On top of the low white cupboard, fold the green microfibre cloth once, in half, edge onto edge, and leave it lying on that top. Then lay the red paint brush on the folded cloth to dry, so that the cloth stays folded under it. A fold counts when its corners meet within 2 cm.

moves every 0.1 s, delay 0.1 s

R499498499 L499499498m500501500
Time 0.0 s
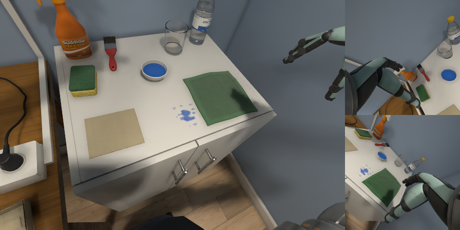C556 R572545308500600500459500591081t513490603i518589604m503590605e636535249 L479507330500600500541500409081t513510603i518411604m503410605e442498261

R499501501t500506501i500494501m500494500 L504505498501501499500t500494501i500506501m500506500
R500506506500499500500t500511501i500489501m500488500 L512515498502502498500t500489501i500511501m500512500
R500511511t500511501i500488501m500488500 L520525498502502496500t500488501i500512501m500512500
R500515516501498500500t500512500i500489500m500488500 L527534498503503495500t500488500i500511500m500512500
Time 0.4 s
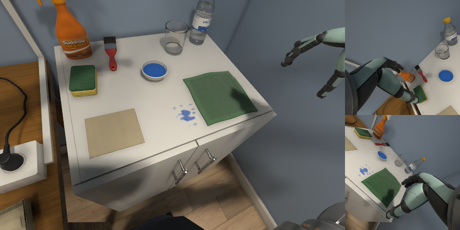C556 R572547311500600499458501591070t513498605i518580606m503581605e636535250 L483512330502600502539501408070t513502605i518420606m503419605e440500262

R500518520t500511500i500489500m500488500 L531539498504504495500t500489500i500511500m500512500
R500520522501498500500t500512500i500490500m500488500 L532541498503505494500t500488500i500510500m500512500
R500521523501498500500t500501500i500501500m500499500 L532540498503505493500t500498500i500499500m500501500
R500522523501498500500t501511499i500494499m500497499 L531540497504504494500t500489499i500505499m500503499
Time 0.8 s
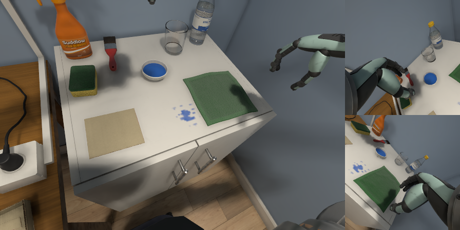C556 R573557320500600500455500590044t513511605i518567606m503567605e636538253 L497530330510599506534502406044t513489605i518432606m504433605e439508267

R500522523502498500500t500501500i500496500m500497500 L531540497504504494500t500499500i500504500m500503500e507530513
R501522523502498500500t500504500i500495500m500495500 L532540498504504494500t500497500i500505500m500505500e510533513
R501522523501497500500t500506500i500496500m500498500 L532541498504504494500t500493499i500505500m500502500
R501523522501497500500t501520495i500487497m500494498 L531541498503505494500t501479495i500513497m500506498
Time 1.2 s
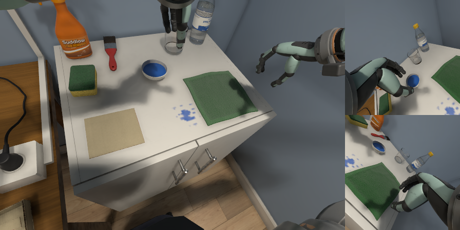C556 R573567331499600501452499588037t513514605i518564606m503564605e635539258 L512549329519597511528505404037t513485605i518436606m504436605e441520272

R500524520501498501500t500504499i500496499m500498499 L531540498503505494500t500497500i500504500m500502500
R500524519502498501500t499495501i500503501m500500501 L531540498504504494500t500506501i500497501m500500501
R500524515 L529541498505504494500m500498501
R500523510501499500500m500501501 L527543498504505493500t500506501i500496500
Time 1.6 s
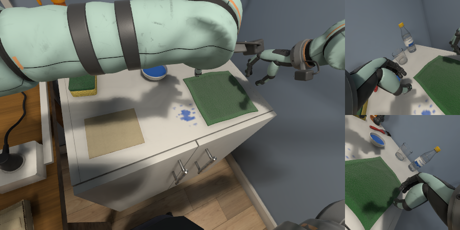C557 R573579340499600502449498586029t513520604i518560605m503562605e634539263 L526567329529595515522508403028t513480604i518440605m504438605e447533275

R499521506 L521542498503504495500
R499518503 L514538498
R500513501 L508531499
R500509500 L503522499
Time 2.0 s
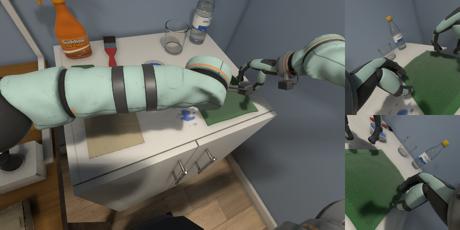C557 R573588343499600502449497586033t512517605i518562606m503563605e633539265 L535586329534592516518511402034t513484605i518437605m504437605e452547275

R499505499 L500513498
R499501498
hold
hold
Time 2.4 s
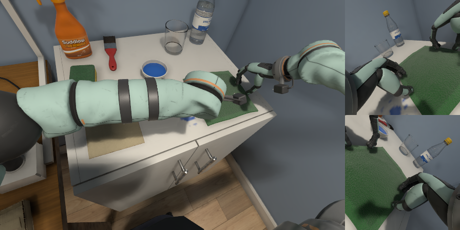C557 R573591344499600502449497586033t512517605i518562606m503563605e633539266 L536591329535592517518511402034t513484605i518437605m504437605e453552275

L500498499
hold
hold
R499496498
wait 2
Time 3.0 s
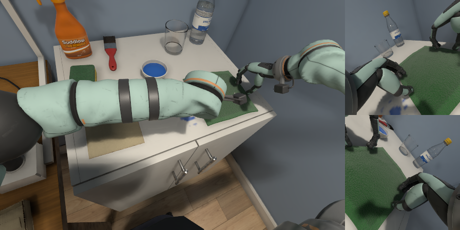C557 R573591343499600502449497586033t512517605i518562606m503563605e633539266 L536591329535592516518511402034t513484605i518437605m504437605e453552275

hold
R500499498 L500498498
R502500496 L501498496
R502501495500501500500 L502499496
R501503496 L501501497
R500505498 L500502498
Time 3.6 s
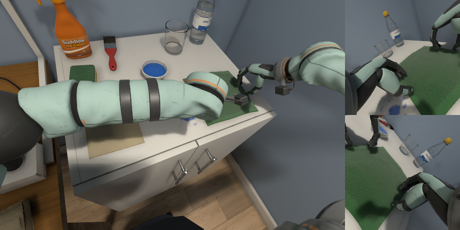C557 R574591343499600502449497586033t512517605i518562606m503563605e633540265 L536591328535592517518511402034t513484605i518437605m504437605e454552275

R499504499 L500501499
R499502499 L499500499
R499501498
R500500498t501499500
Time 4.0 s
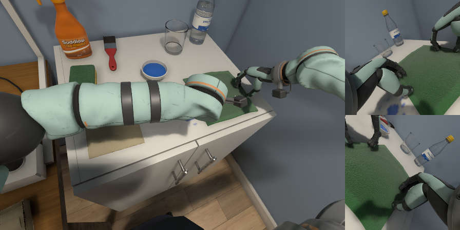C557 R574594342499600502449497586033t512517605i518562606m503563605e633540265 L536592328535592516518511402034t513484605i518437605m504437605e454552275

R500500499 L500499499
L500499499
hold
Rt502499500i500501499
L500499499
L500500499
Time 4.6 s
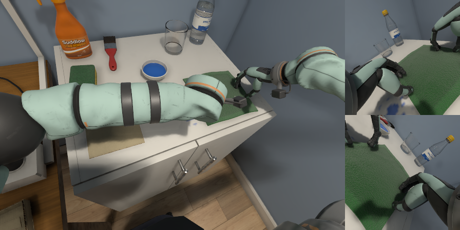C556 R574594343499600502449497586033t512516605i518562606m503563605e633540265 L536593328535592517518511402034t513484605i518437605m504437605e454553275

Rt502499500 L500500499
hold
Ri500500501
hold
Rt502499500
hold
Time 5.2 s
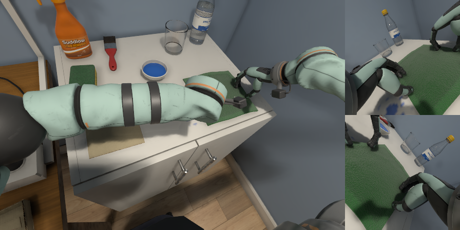C556 R574594343499600502449497586034t513516604i518563606m503563605e633540265 L537593328535592517518511402034t513484605i518437605m504437605e454553275

hold
L500499499
Ri500500499 L500500499
L499501499
Rt501499501
Rm500500499
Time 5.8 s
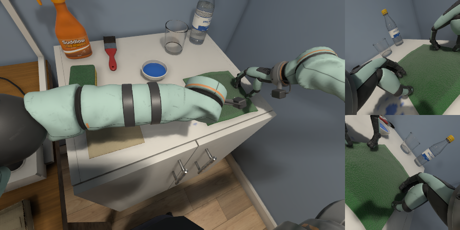C556 R574594343499600502449497586034t513516604i518562605m503563605e633540265 L537594328535592517518511402034t513484605i518437605m504437605e454553275

L500499499
Ri500500501
Rt501498500m500500501 Lt499501500
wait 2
L500501499
hold
Ri500500499
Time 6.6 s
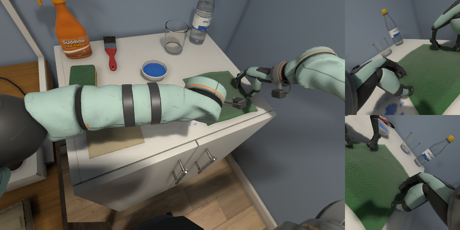C556 R574594343499600502449497586034t513516604i518562606m503562605e633540266 L537594329535592516518510402034t513484605i518437605m504437605e454553275

hold
Rt500498500 Lt498501499
hold
Lt498501500
Ri500500501m500501500
Rt500504501i500496501m500495500 Lt499496501i500505500m500505500
Rt500504500
R500500499t500505500i500494500m500495500 Lt500496500i500505500m500505500
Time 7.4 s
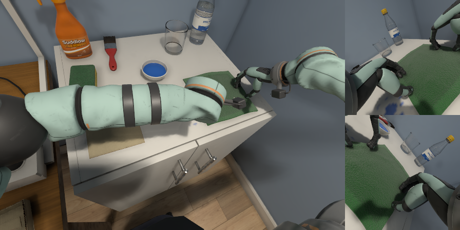C556 R574594343499600502449497586033t513516604i518562606m503562605e633540266 L537594329535592516518510402033t513483604i518438605m504438605e454554275

R500501499t500506500i500494500m500494500 Lt500495500i500505500m500505500
Ri500494500m500494500 L499500499i500505500m500505500
Rt500505500i500494500m500494500 Lt499496500i500505500m500505500
Rt500506500i500493500m500494500 Lt499496500i500505500m500505500
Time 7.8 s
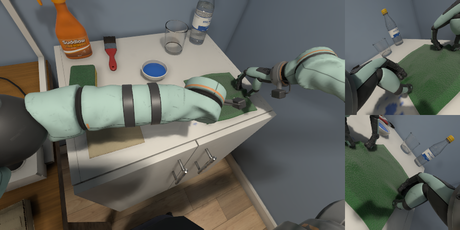C556 R574594343499600502449497586021t513521605i518555606m504554606e633540266 L537594328535592516518511402021t514478605i518445605m504444605e454554275

Rt500506500i500493500m500494500 Lt499496500i500505500m500505500
Rt500506500i500493500m500494500 Lt499495500i500505500m500505500
Rt500507499i500493499m500494499 Lt499495500i500505500m500505500
Rt500507499i500492498m500494499 Lt499495500i500505500m500505500
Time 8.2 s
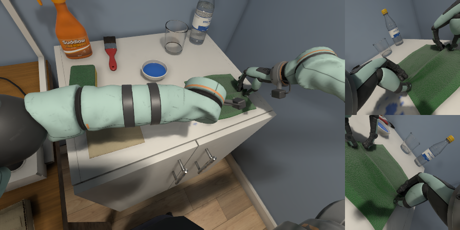C556 R574594343499600502449497586009t512526605i518547606m504547606e633540266 L537594329535592517518511402011t513474605i518451605m504449605e454554275

Rt500507500i500493498m500494500 L500501499t499495500i500506500m500505500
Rt500502499 Lt500494500i500506500m500506500
Rt500504499i499498499 L500500499t500493499i500507498m500501499
R501501499t501513496i499493497m500496497 Lt500492499
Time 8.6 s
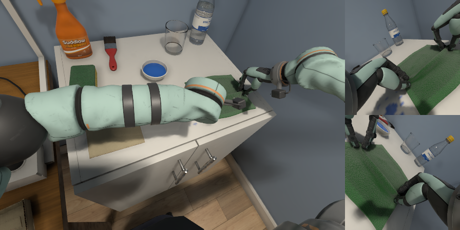C556 R574594343499600502449497586004t512527606i519544606m503543607e633540266 L537594329535592517518511402003t513471605i518456606m504453606e454554275

R501500499t502521493i498488495m500494496 L500501499t500489497i499506498m500504498
Rt503526490i498485493m501492495 Lt501482493i498510496m500507498
Lt502476489i498515493m500510496
R500501499 Li498515493
hold
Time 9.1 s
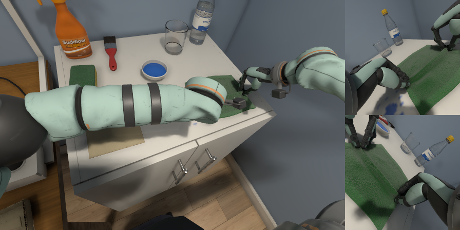C556 R574594343499600502449497586001t512529605i518542605m505542606e633540266 L537594329535592517518511402000t512469605i517458605m504454605e454554275

hold
hold
R501491498 L500491497
R502480495 L501481494
R504470488499500499500 L503470488499500499500
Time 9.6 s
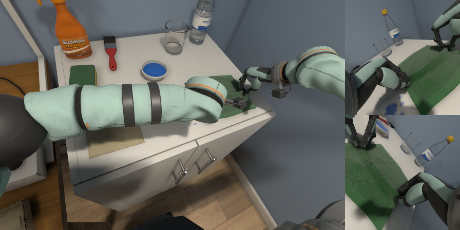C556 R574593342499600502449497586001t512529605i518542605m505543606e633540265 L537593328535592516518511402000t513466604i518462604m503454605e454553275

R507464481497500499500 L505464481497500498500i498510495
R508463477495500498500 L507463477495500498500e503478501
R508466476494500498500 L507466476494500498500
R507472480495500498500 L506473480495500498500
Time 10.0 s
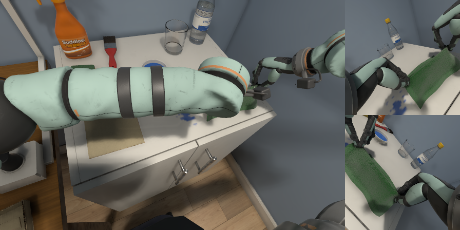C557 R576579335500600498449502586001t513529605i518542605m505543606e635541259 L539579321537592513519506402000t513466604i518461604m503454605e455545276

R505479485496500498500 L505481485497500499500
R503488491 L502489491
hold
hold
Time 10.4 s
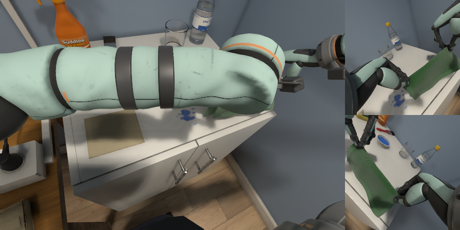C557 R579570329502600493449507586001t513529605i518542605m505542606e635539256 L542570315538592508519501402000t512466604i518461604m503454605e456539276

hold
hold
hold
hold
